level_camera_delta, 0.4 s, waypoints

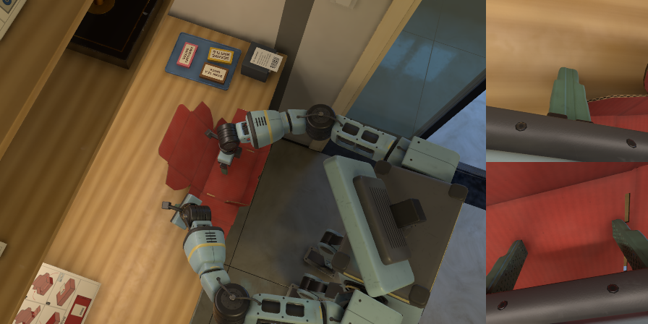R 63 1575 574, 7 100 -3, 34 0 94, 99. L -122 1546 376, -37 86 34, 49 -13 86, 0. Base. Camera 1591, 7 94 34, 100 -7 0

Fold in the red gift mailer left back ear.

R502509500500499499501 L497524541500498500501 B500500500
